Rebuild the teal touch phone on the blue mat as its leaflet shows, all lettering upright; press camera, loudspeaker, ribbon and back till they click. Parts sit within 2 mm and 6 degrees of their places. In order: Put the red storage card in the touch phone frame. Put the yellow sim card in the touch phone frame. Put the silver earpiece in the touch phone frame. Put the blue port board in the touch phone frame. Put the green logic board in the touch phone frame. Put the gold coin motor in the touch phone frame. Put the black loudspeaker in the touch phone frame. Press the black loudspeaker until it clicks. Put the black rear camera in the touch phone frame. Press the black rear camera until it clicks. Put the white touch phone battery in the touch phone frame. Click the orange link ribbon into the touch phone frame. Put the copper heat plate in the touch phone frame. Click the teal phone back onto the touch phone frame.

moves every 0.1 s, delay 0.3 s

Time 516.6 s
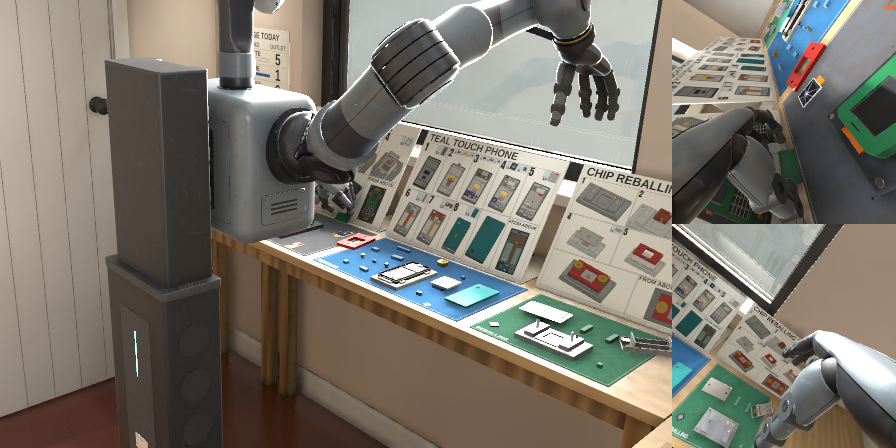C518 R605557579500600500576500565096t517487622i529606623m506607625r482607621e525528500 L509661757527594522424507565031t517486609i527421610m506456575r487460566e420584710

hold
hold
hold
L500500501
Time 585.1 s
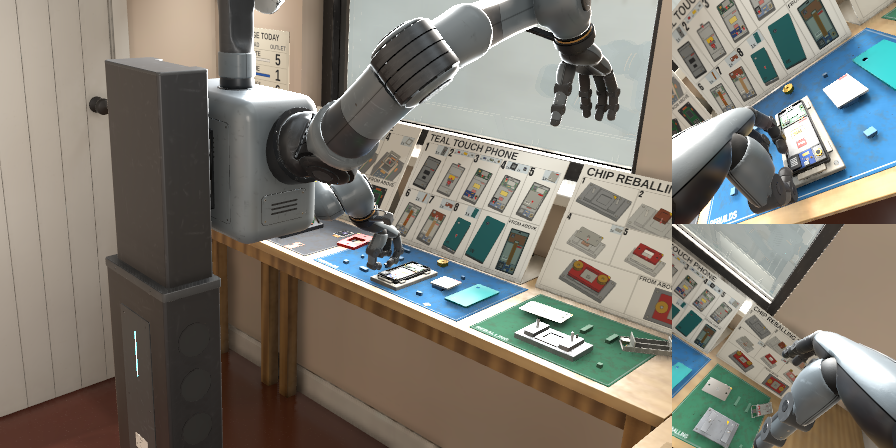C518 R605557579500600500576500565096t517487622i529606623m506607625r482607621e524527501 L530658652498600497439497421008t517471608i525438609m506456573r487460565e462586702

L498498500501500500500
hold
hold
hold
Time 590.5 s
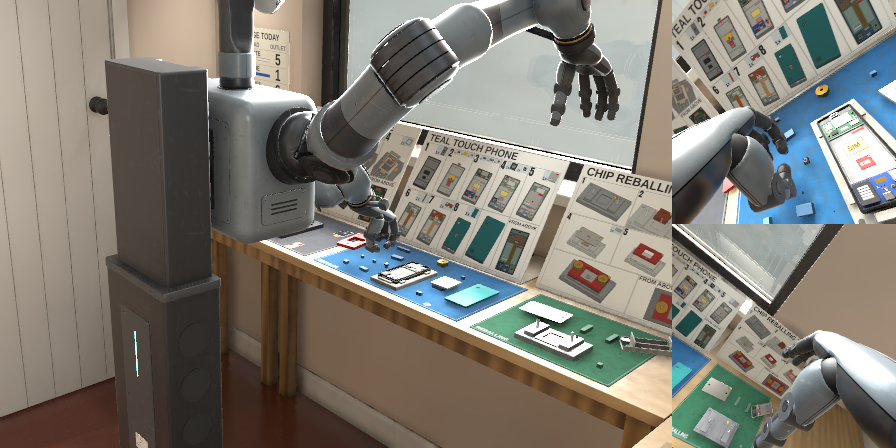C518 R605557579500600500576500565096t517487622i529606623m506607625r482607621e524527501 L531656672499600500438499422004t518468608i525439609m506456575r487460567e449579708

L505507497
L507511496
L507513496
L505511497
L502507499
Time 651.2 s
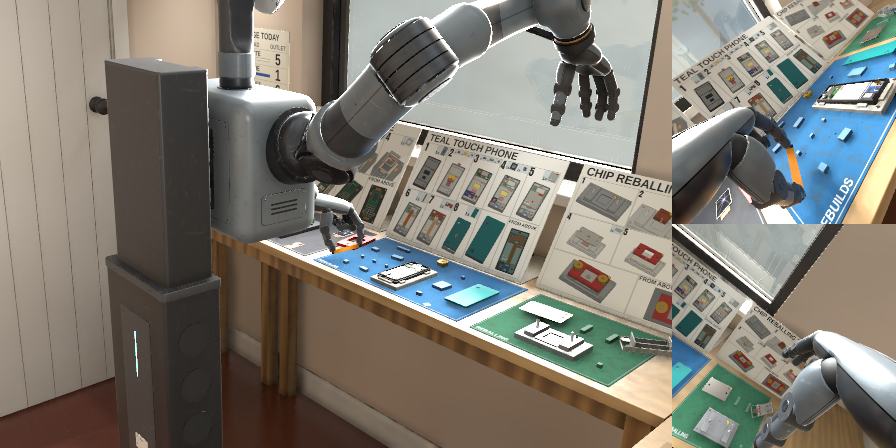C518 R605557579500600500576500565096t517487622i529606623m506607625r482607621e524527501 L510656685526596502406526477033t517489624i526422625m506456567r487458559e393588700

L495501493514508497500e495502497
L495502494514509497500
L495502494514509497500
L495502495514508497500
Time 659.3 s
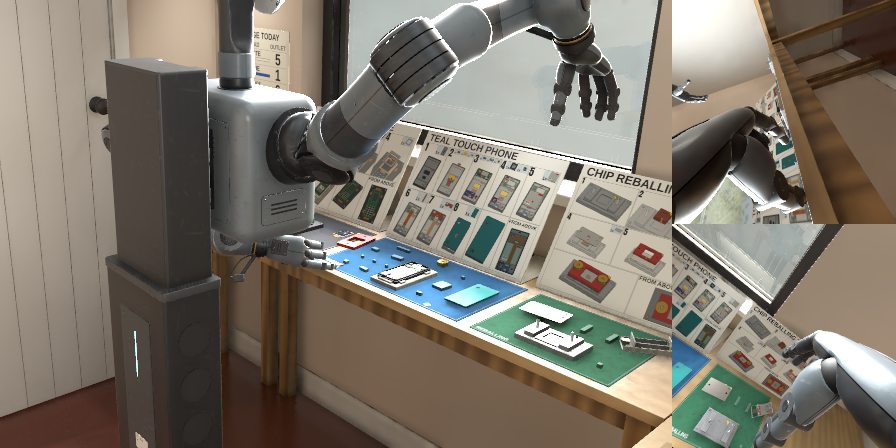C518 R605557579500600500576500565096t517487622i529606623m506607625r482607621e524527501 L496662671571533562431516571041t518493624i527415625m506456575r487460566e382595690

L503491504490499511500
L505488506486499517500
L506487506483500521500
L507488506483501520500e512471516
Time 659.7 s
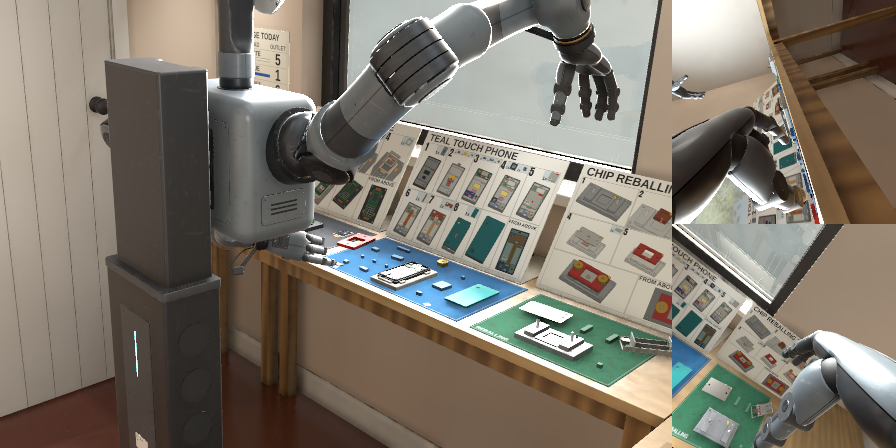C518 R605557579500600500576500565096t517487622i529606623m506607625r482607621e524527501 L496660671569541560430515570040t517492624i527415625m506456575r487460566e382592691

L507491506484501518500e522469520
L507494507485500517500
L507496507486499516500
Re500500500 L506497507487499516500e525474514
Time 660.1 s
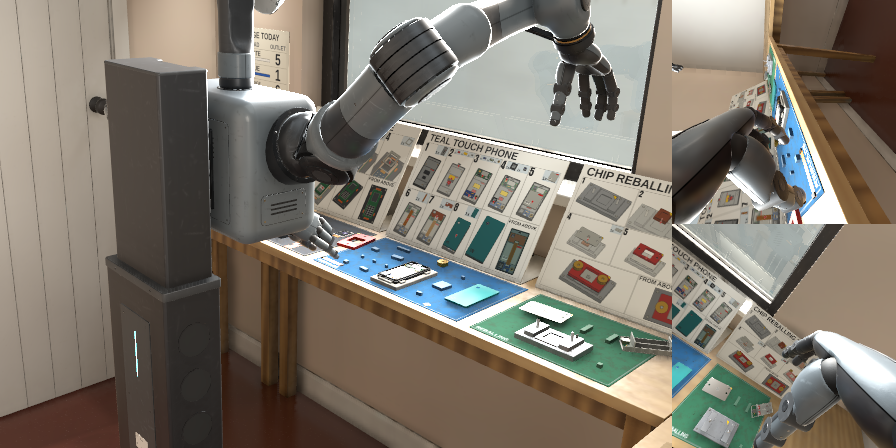C518 R605557579500600500576500565096t517487622i529606623m506607625r482607621e524527501 L498656674553572546427511567040t517492624i527415625m506456575r487460566e384582696

Re500500500 L506499507488500515500e524476512
L506500507489500514500e526475511
L507500507490500513500e529475510
L506501506491499512500e529477508
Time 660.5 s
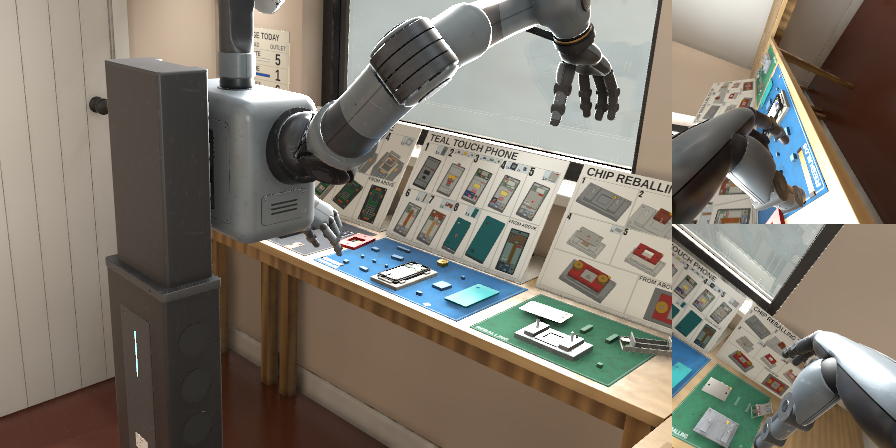C518 R605557579500600500576500565096t517487622i529606623m506607625r482607621e524527501 L500655676533590529424508565040t517492624i527415625m506456575r487460566e394569704

L505502505492499511500e531478506
L504502505492500510500
L505502504492500509500
L505501507494499508500e540467499
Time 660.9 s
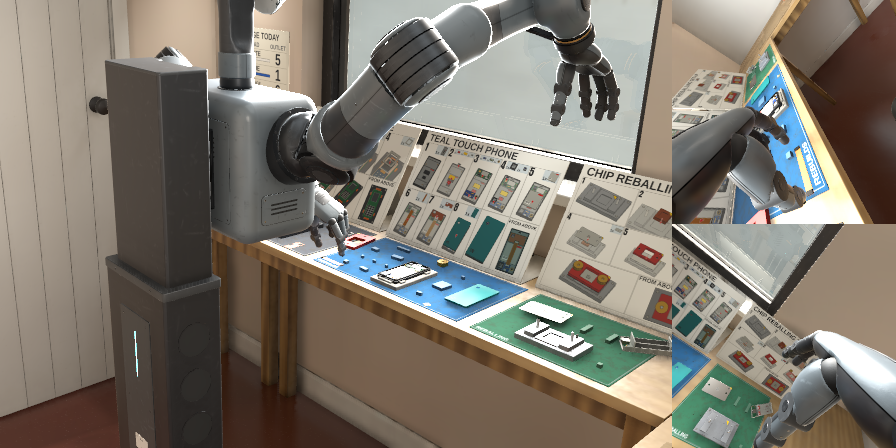C518 R606557579500600500576500565096t517487622i529606623m506607625r482607621e524527501 L502656678517598514423504564040t517492624i527415625m506456575r487460566e406559708

L504501506496499508500e531478498
L503500503496500507500e514496500
L502500501496500504500
L500500501498500502500
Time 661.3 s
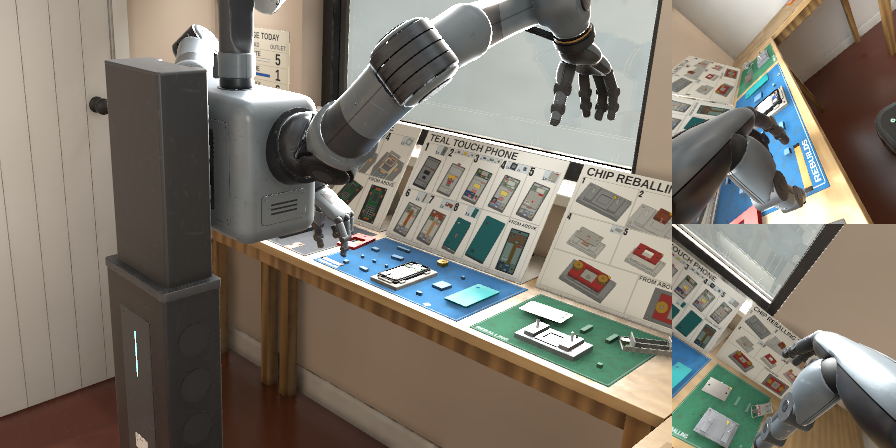C518 R606557579500600500576500565096t517487622i529606623m506607625r482607621e524527501 L504657680505600504423502563040t517492624i527415625m506456575r487460566e422547709

hold
hold
L501500499
L500504497
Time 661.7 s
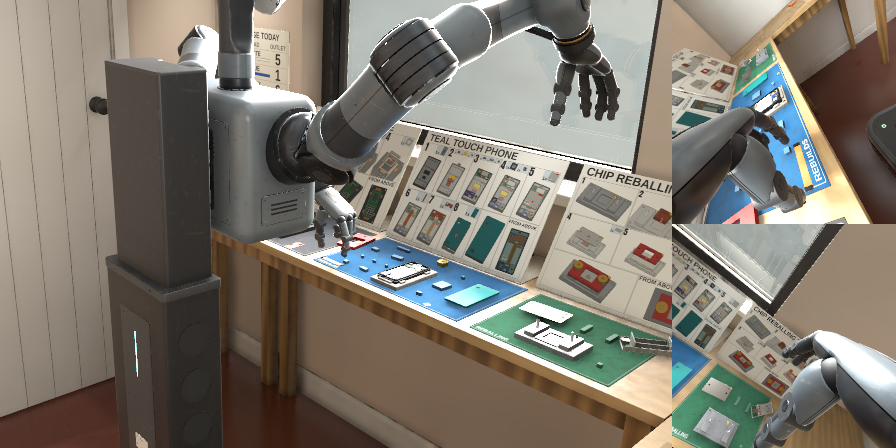C518 R605557579500600500576500565096t517487622i529606623m506607625r482607621e524527501 L504657681500600500423500563040t517492624i527415625m506456575r487460566e425547709

L500508495
L500509495e507503501
L500508497e502505502
hold
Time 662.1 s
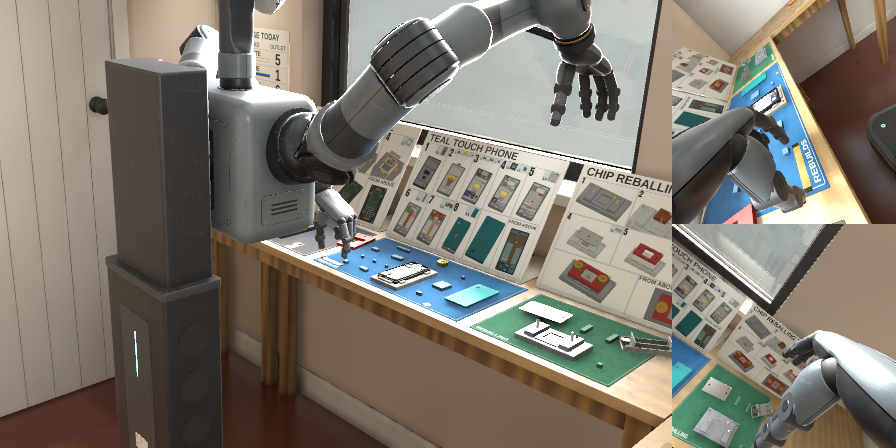C518 R605557579500600500576500565096t517487622i529606623m506607625r482607621e524527501 L504659680500600500423500563040t517492624i527415625m506456575r487460566e426547710

hold
hold
hold
L500501500
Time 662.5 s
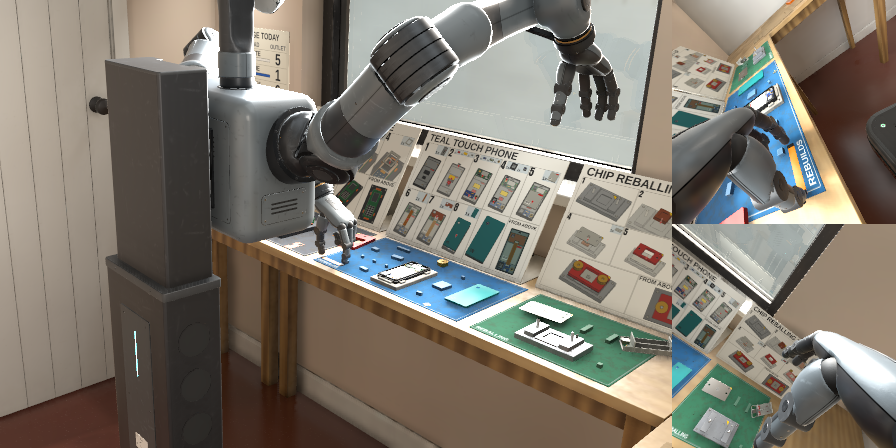C518 R605557579500600500576500565096t517487622i529606623m506607625r482607621e524527501 L504661679500600500423500563040t517492624i527415625m506456575r487460566e428548710

Le497504501
L500502500
Le496505501
L500501500
L500502500
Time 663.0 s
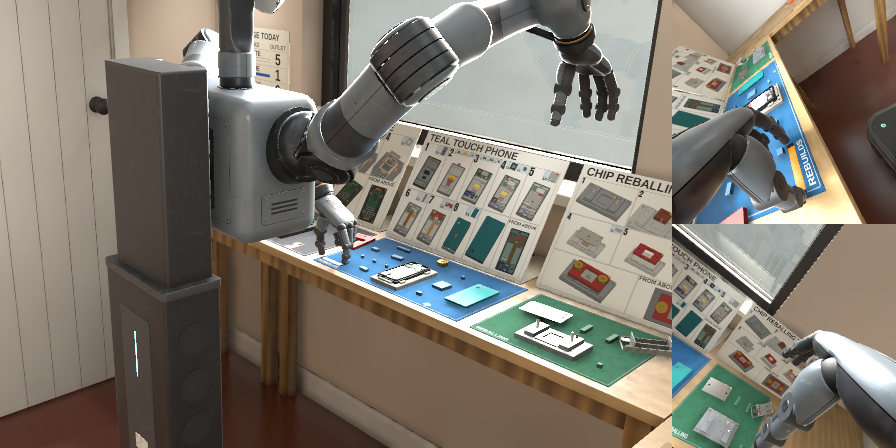C518 R606557579500600500576500565096t517487622i529606623m506607625r482607621e524527501 L504661679500600500423500563040t517492624i527415625m506456575r487460566e427549710

hold
L500502500
L500500500
hold
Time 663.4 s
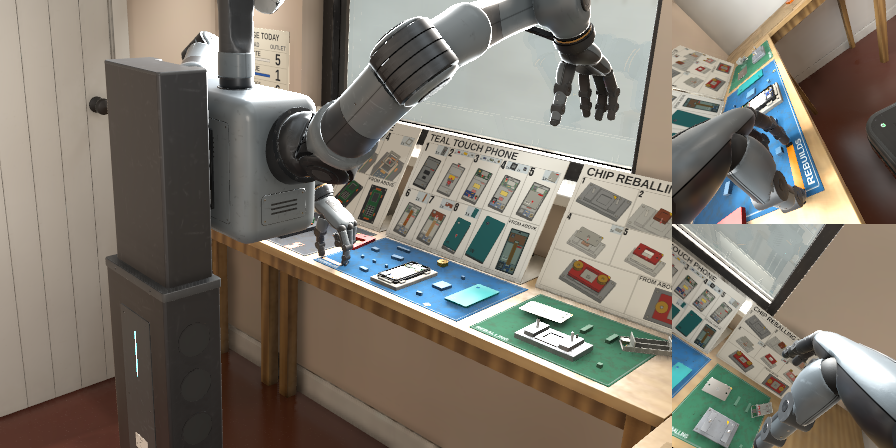C518 R605557579500600500576500565096t517487622i529606623m506607625r482607621e524527501 L504662679500600500423500563041t517493624i527415625m506456575r487460566e427550711

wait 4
L499501500t500498500i500504500
Lt500496500i500505500
L500501500i500501500
hold
Lt500496500i500499500
hold
hold
Lt500496500
hold
hold
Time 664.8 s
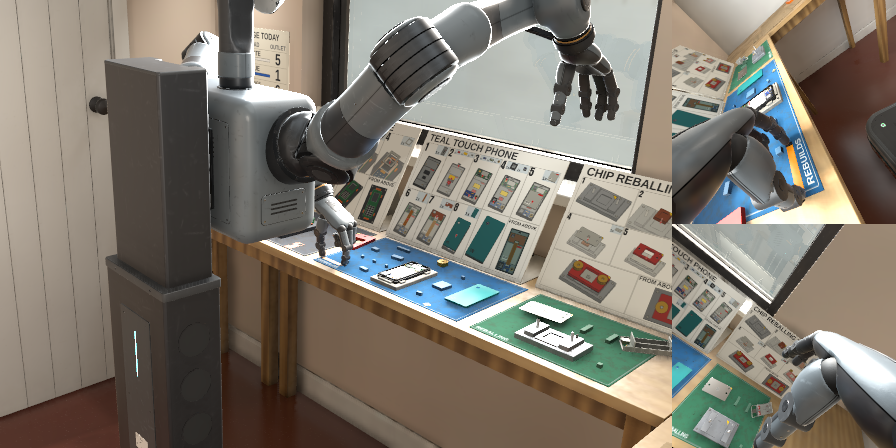C518 R605557579500600500576500565096t517487622i529606623m506607625r482607621e524527501 L504662679500600500423500563038t517490623i527415625m506456575r487460566e427551711

hold
Lt500497500
hold
Lt501499500i500503500
Lt501496500i500506500m500500497r500499498
Lr500500497
L499500499i499506500m500500497r500500497
L499498499t500496500m500500497r500500497e495502500
L499495500t500496500i500504500m500500497r500500497e492504500
L500493500m500500497e491502500
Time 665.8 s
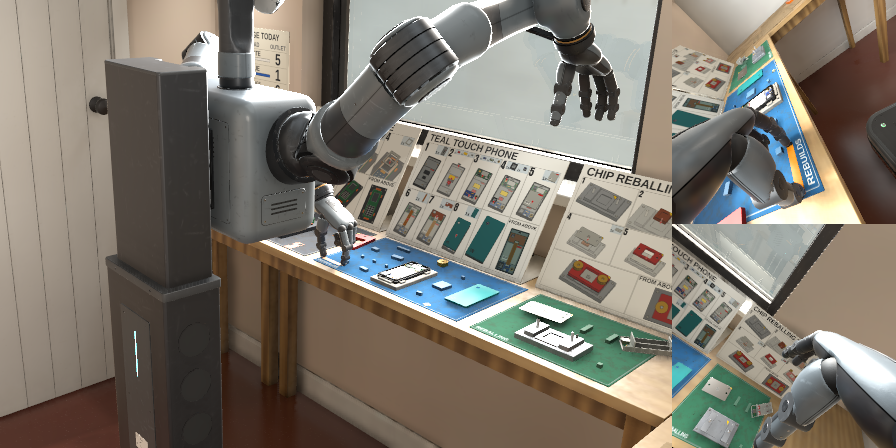C518 R605557579500600500576500565096t517487622i529606623m506607625r482607621e524527501 L504662679500600500423500563034t517487623i527418625m506456572r487460564e427550711

L500493500m500500497r500499498e494500500
L500495499
L500497500
hold
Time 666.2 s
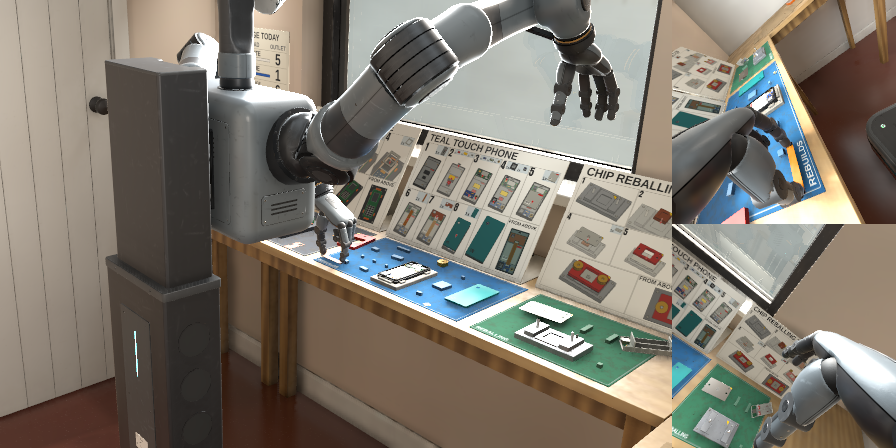C518 R605557579500600500576500565096t517487622i529606623m506607625r482607621e524527501 L504660679500600500423500563032t517487624i527420625m506456569r487460561e424551710

hold
hold
L499500500503500497500e496501499
L499500498505500494500
L499499495506500493500
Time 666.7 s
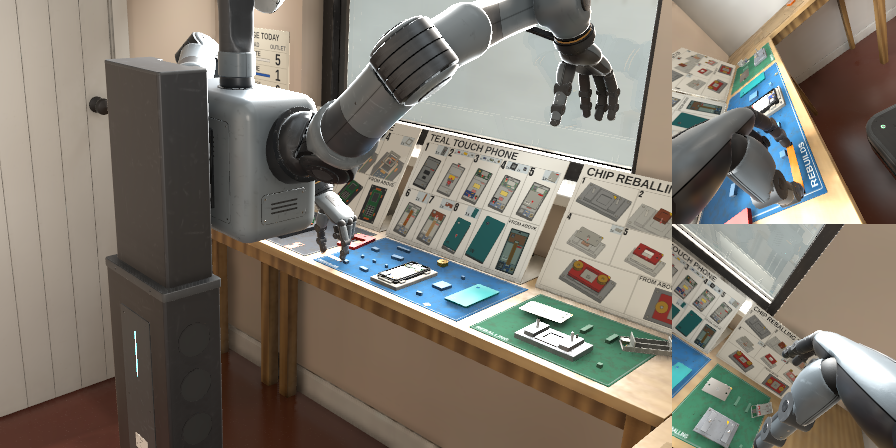C518 R605557579500600500576500565096t517487622i529606623m506607625r482607621e524527501 L504659679500600500423500563032t517487624i527420625m506456567r487459560e423551710

L499499493506500492500
L498500495508500490500
L498500495510500487500
L498500495511500486500
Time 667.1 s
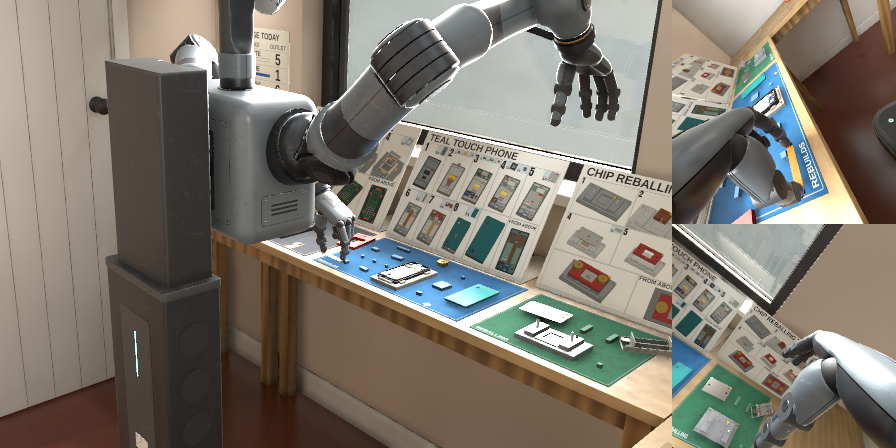C518 R606557579500600500576500565096t517487622i529606623m506607625r482607621e524527501 L504659678506600506423501563032t517487624i527420625m506456567r487459560e419553710

L499500495511500486500
L500501495512500486500
L500502494512500485500
L500502495512500485500
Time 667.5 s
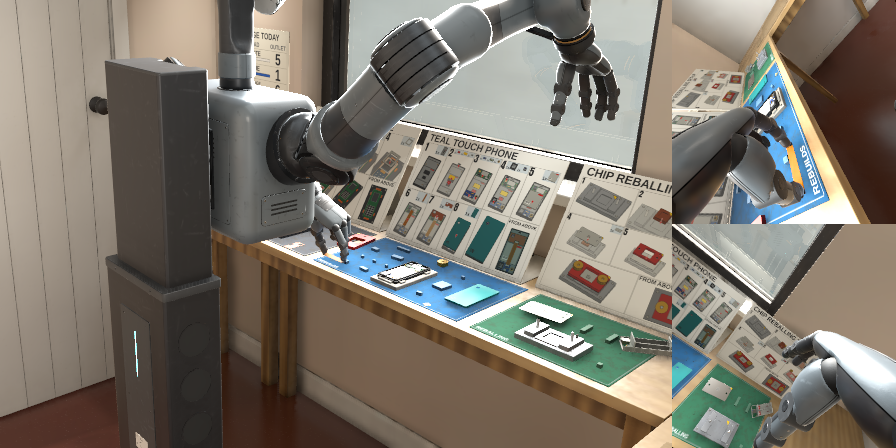C518 R605557579500600500576500565096t517487622i529606623m506607625r482607621e524527501 L504659676522595520423504564032t516487624i527420625m506456567r487459560e405567708

L499503495512500486500
L500504496512500486500
L501504495512500486500e479534477
L501505495512500486500e479535472
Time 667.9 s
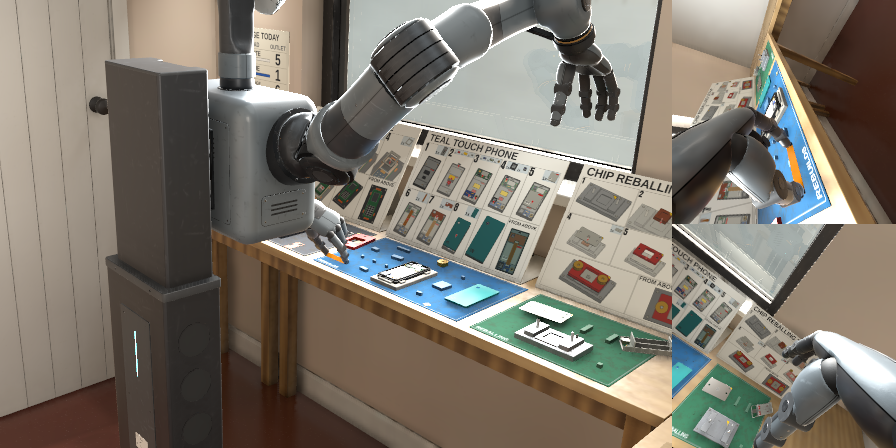C518 R605557579500600500576500565096t517487622i529606623m506607625r482607621e524527501 L504659674540584536424508565032t516487624i527420625m506456567r487459560e394581702

L502505496512501486500
L501505497511500486500e477539458
L500506497511499487500e484530464
L500508497511500489500e494517481
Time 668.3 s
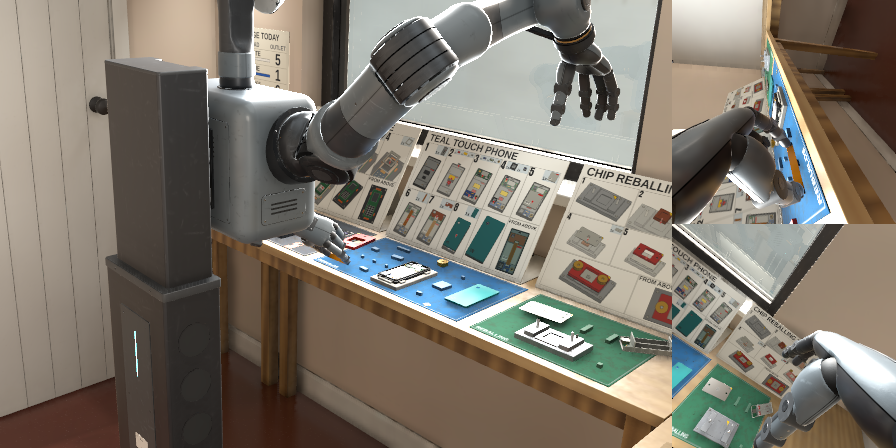C518 R605557579500600500576500565096t517487622i529606623m506607625r482607621e524527501 L505660672555567550426511566032t516487624i527420625m506456567r487459560e385596692

L501506498508501492500e502506497
L502503499505501495500e504500504
hold
L500500499
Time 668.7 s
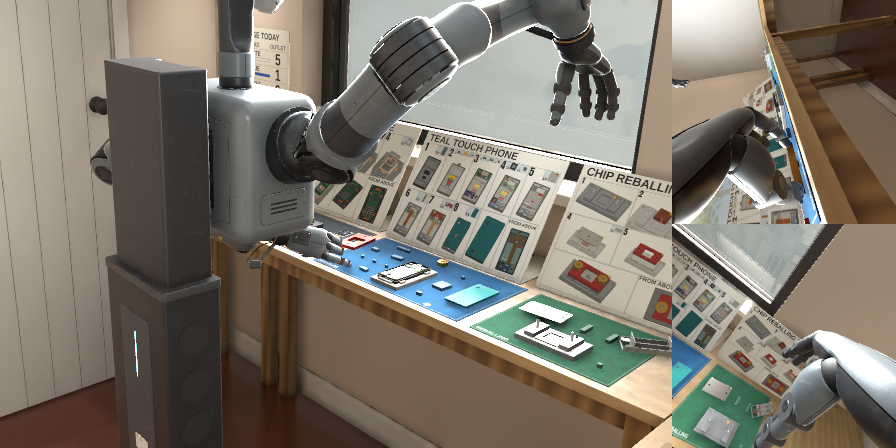C518 R605557579500600500576500565096t517487622i529606623m506607625r482607621e524527501 L506661671565546560428514568032t517487624i527420625m506456567r487459560e379608678

hold
hold
hold
L501499501
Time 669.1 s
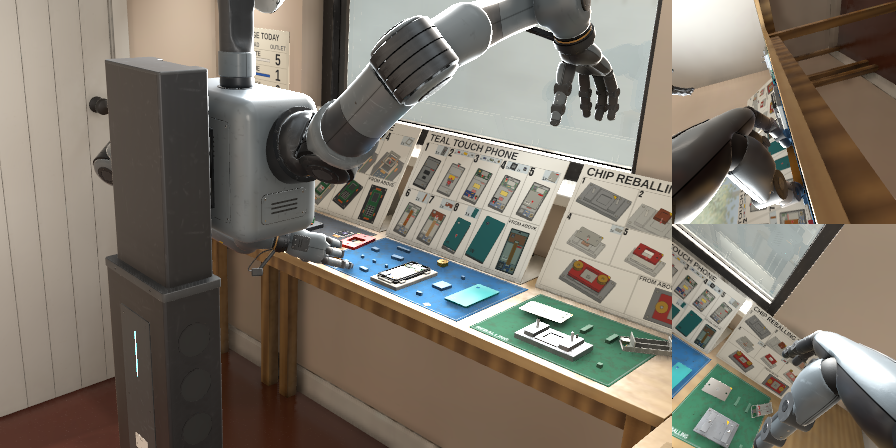C518 R605557579500600500576500565096t517487622i529606623m506607625r482607621e524527501 L506662671568541561429514569032t516487624i527420625m506456567r487459560e380608679

L502499501
L502499501
L501500502
hold
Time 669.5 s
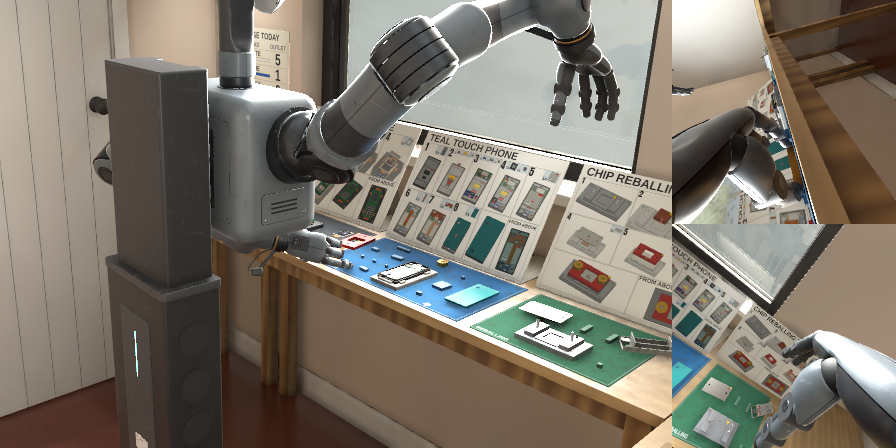C518 R605557579500600500576500565096t517487622i529606623m506607625r482607621e524527501 L506662671568541561429514569032t516487624i527420625m506456567r487459560e380608679

hold
hold
L501500500
L501501500
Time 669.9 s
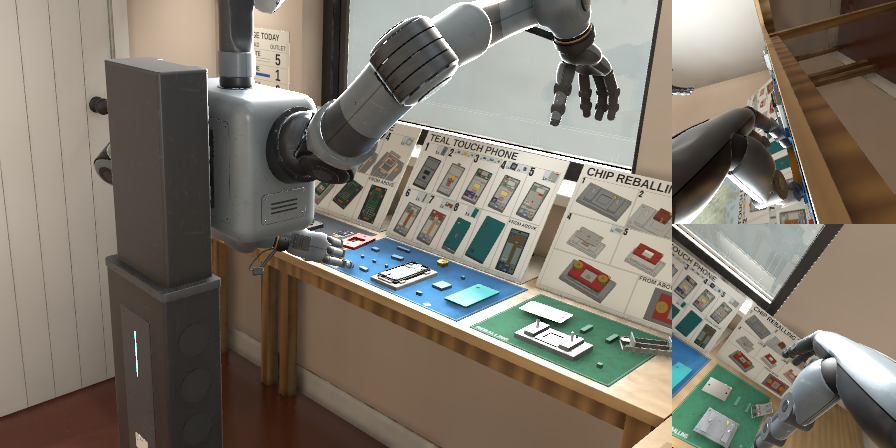C518 R605557579500600500576500565096t517487622i529606623m506607625r482607621e524527501 L507662672568541561429514569032t516487624i527420625m506456567r487459560e380608680

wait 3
Lt501498500i500501500m500500502r500500501
Lt500501500i500499500m500500505r500501504
Lt500504500i500497500m500500507r500500506
Lr500501505
Lm500500503
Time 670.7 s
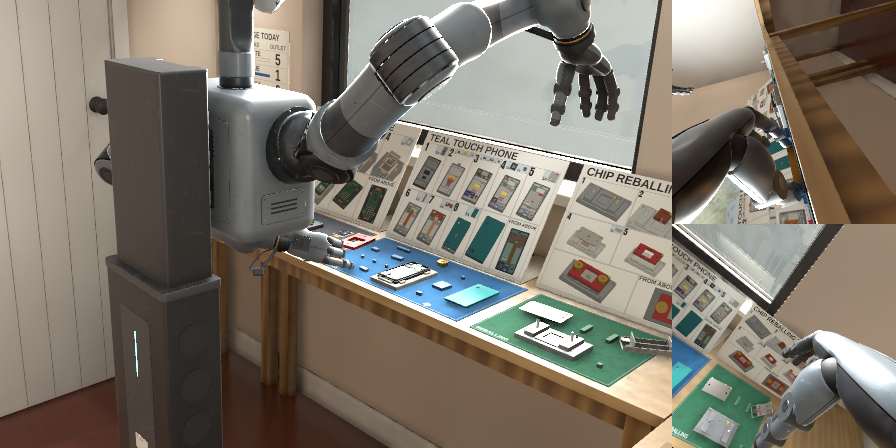C518 R605557579500600500576500565096t517487622i529606623m506607625r482607621e524527501 L507662672568541561429514569032t516487624i527420625m506456567r487459560e381609680

Li500498500
L499499499i500499500
L498498498
L497497498
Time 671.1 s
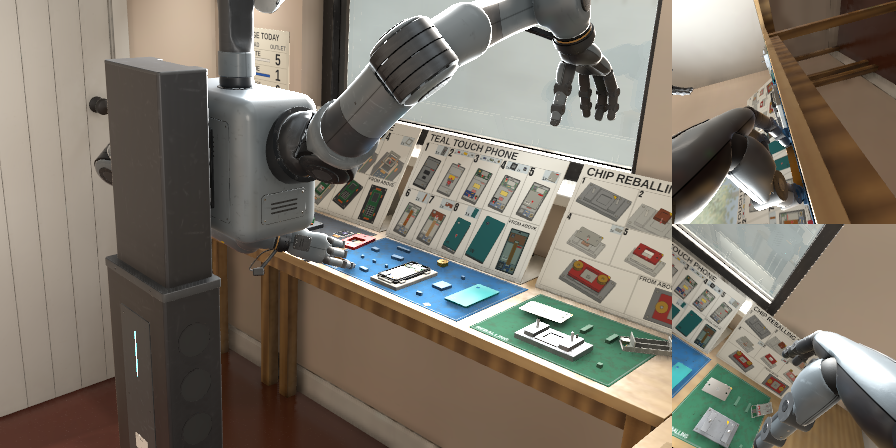C518 R605557579500600500576500565096t517487622i529606623m506607625r482607621e524527501 L507662672568541561429513569037t516490624i527418625m506456575r487460566e381609680

L496496497
L496494497
L497492498
L500492500497499504500
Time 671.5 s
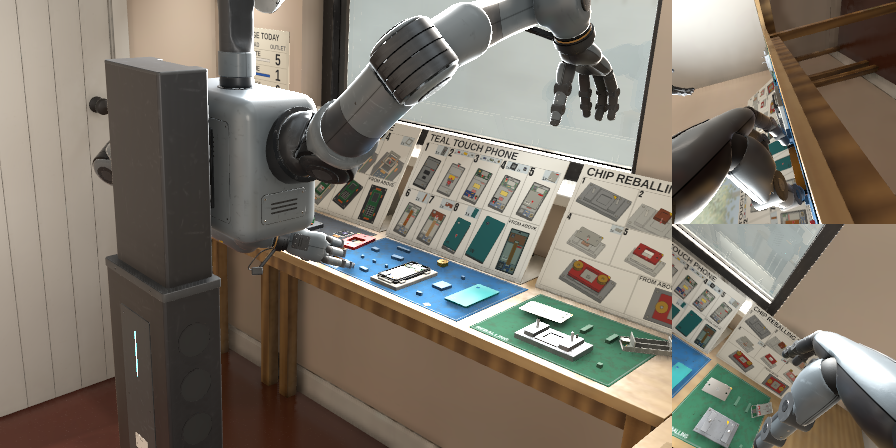C518 R605557579500600500576500565096t517487622i529606623m506607625r482607621e524527501 L506661671568541561429514569038t516490624i527417625m506456575r487460566e380608679

L502493502493499508500e494505490
L503492502491500509500
L503494502491501510500
L503496502490500511500
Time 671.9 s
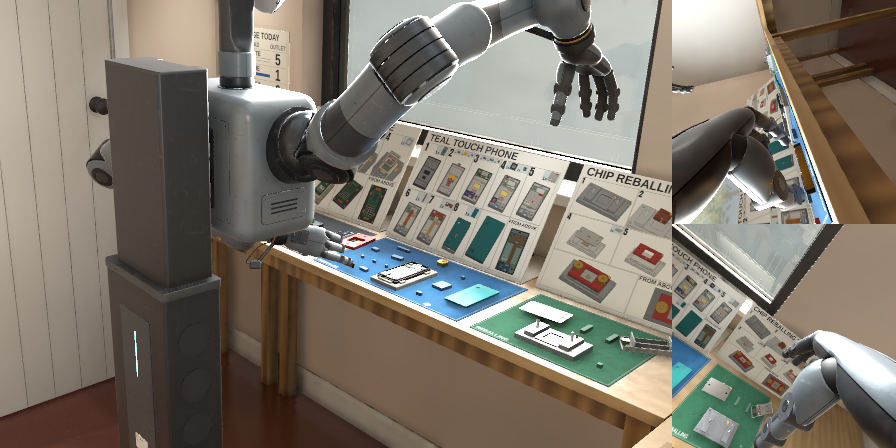C518 R605557579500600500576500565096t517487622i529606623m506607625r482607621e524527501 L506658671566546560428513568038t516491624i527417625m506456575r487460566e377608676

L503496503490500511500
L504495503489500513500
L506494504486500516500
L507494506484500519500
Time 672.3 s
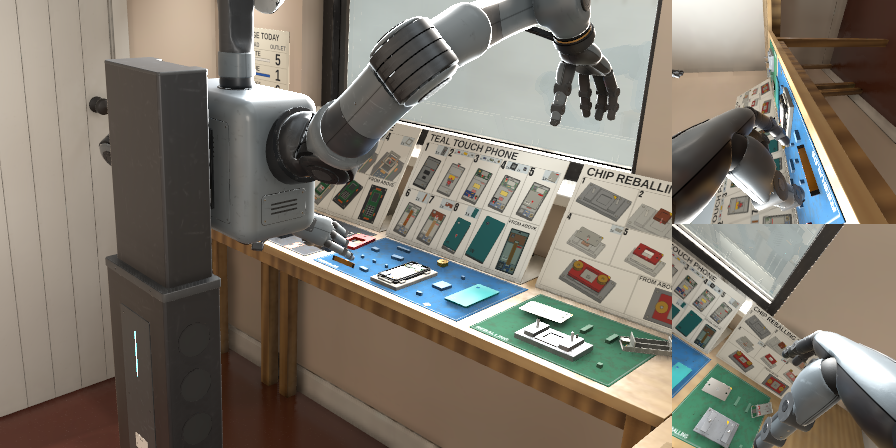C518 R605557579500600500576500565096t517487622i529606623m506607625r482607621e524527501 L507656671558563552427512567038t516491624i527417625m506456575r487460566e382601687

L507496507483500520500
L507498508484499519500
L507499508485499518500
L507499506486500517500
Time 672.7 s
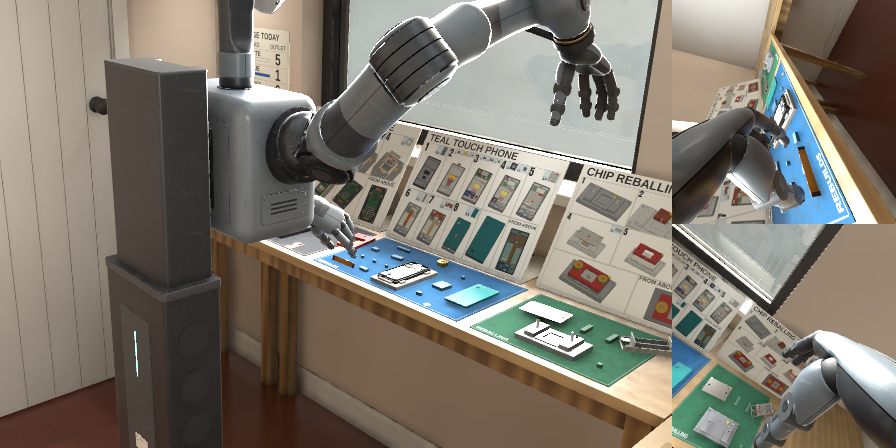C518 R605557579500600500576500565096t517487622i529606623m506607625r482607621e524527501 L508655673540584536425508565038t516491624i527417625m506456575r487460566e395585702

L508500506487500515500
L508501506488499514500
L506501505489499513500e531480503
L505501504491500511500e523488502
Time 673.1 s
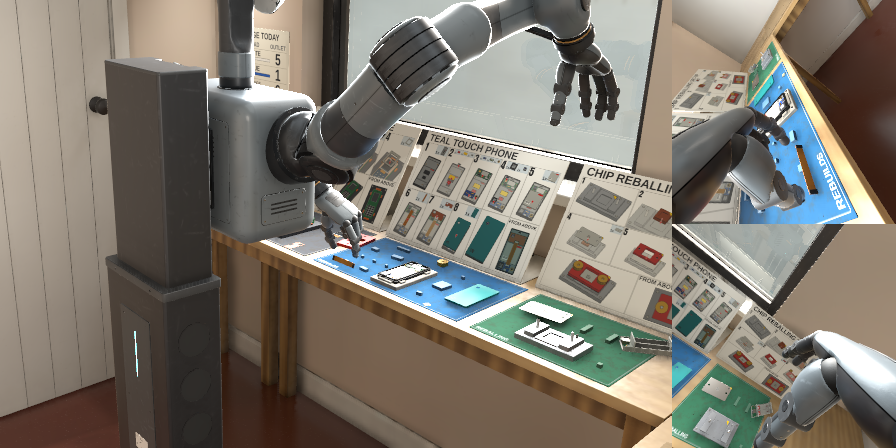C518 R605557579500600500576500565096t517487622i529606623m506607625r482607621e524527501 L510656675517597516423503563038t516491624i527417625m506456575r487460566e409568710

L503500501495500506500e513494501
L501499500498500502500
hold
hold
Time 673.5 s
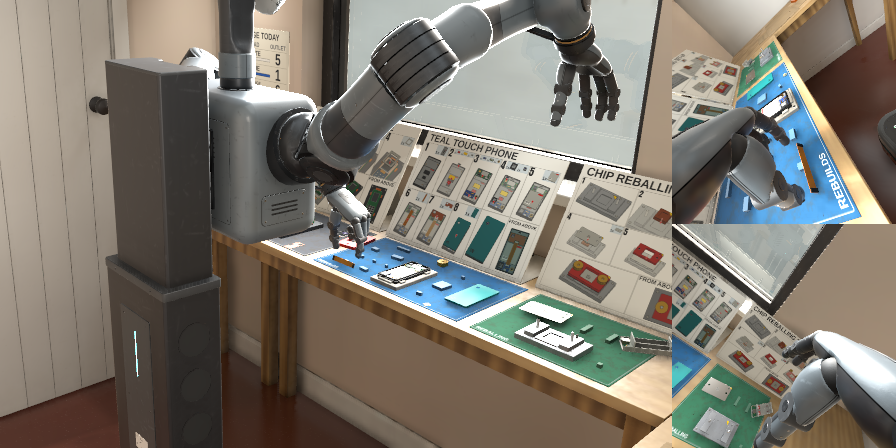C518 R606557579500600500576500565096t517487622i529606623m506607625r482607621e524527501 L513657677501600501422500563038t516491624i527417625m506456575r487460566e422560712

L501504501t500499500i500502500
L503508502t500496500i499505500
L503510502
L502510502
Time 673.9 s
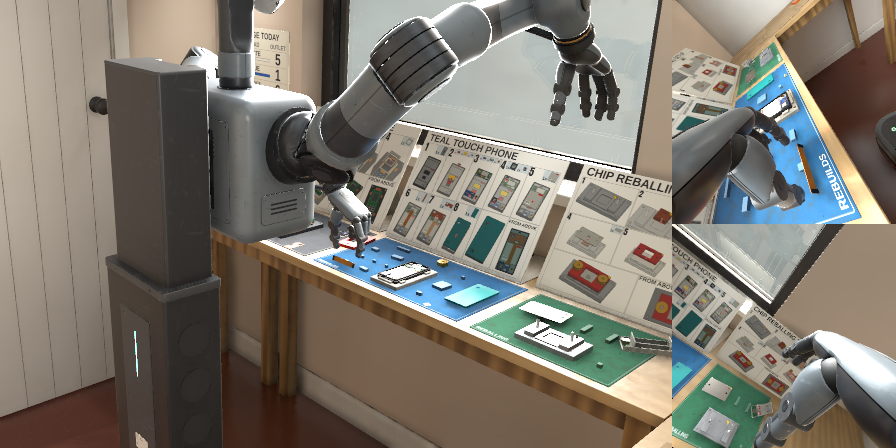C518 R605557579500600500576500565096t517487622i529606623m506607625r482607621e524527501 L512657677501600500422500563037t516490624i527417625m506456575r487460566e423559712

L500508501t501498500i500504500
L500506500t501490499i499511498m500500498r500499498
L499503499t500501500i500501500m500500501r500500501
L497501498t500501500i501496500m500500501r500500501
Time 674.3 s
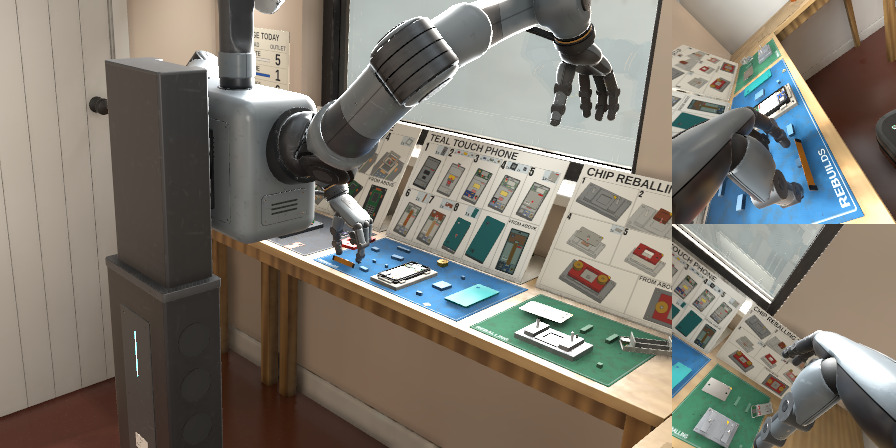C518 R606557579500600500576500565096t517487622i529606623m506607625r482607621e524527501 L513661678500600500422500563032t517487624i526422625m506456575r487460566e425561712

L497500498m500500501
L497500498t500501500
L497499498
L497499497
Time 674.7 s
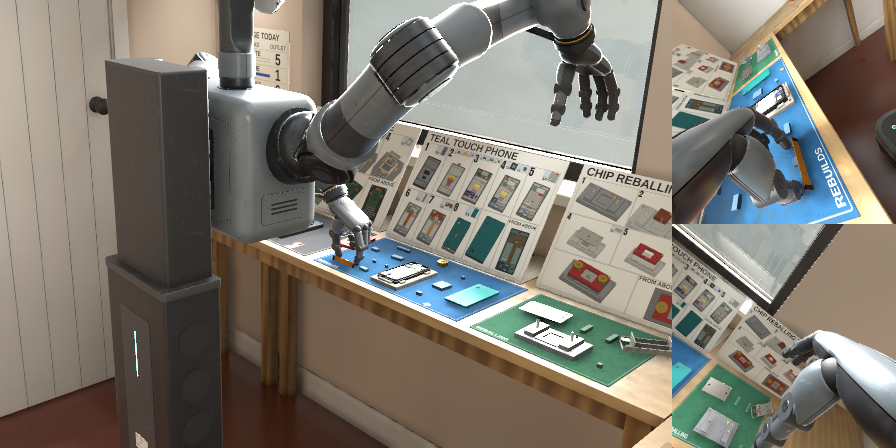C518 R606557579500600500576500565096t517487622i529606623m506607625r482607621e524527501 L513662677500600500422500563029t517485624i526424625m506456575r487460567e425562712

L497500497
L497500498
L497500498
L498499498
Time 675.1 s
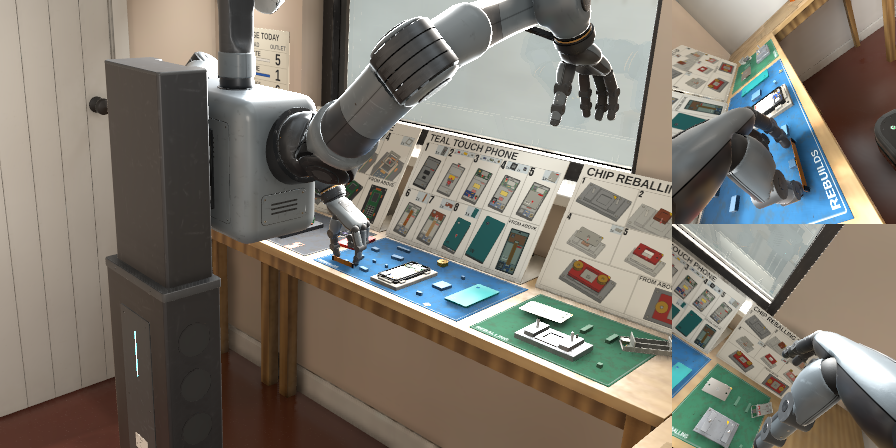C518 R605557579500600500576500565096t517487622i529606623m506607625r482607621e524527501 L512662676500600500422500563030t517485624i526422625m506456575r487460567e424562712

L498498498
L498497498
L497495499
L497493499
